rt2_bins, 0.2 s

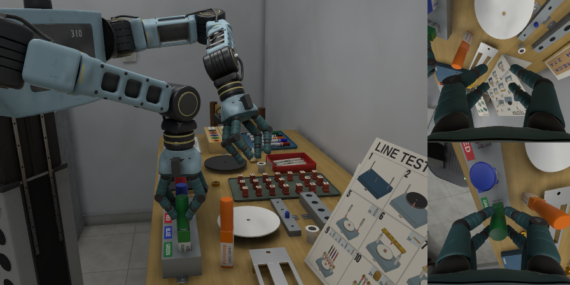R 464 -46 136, 0 0 -100, 92 39 0, 14, tips 19 -15 131, 19 15 131, -19 15 131, -19 -15 131. L 544 124 216, 46 -21 -86, 42 91 0, 36, tips 19 26 131, 19 -26 131, -19 -26 131, -19 26 131. Base. Camera 865 -627 487, -47 84 -29, 88 48 -2

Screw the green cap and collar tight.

0 128 128 128 128 128 171 244 128 131 128 128 125 128 128 126 128 128 130 128 128 128 128 128 128 128 173 128 128 128 128 128 128 128 128 128 128 128 128 128 128 128
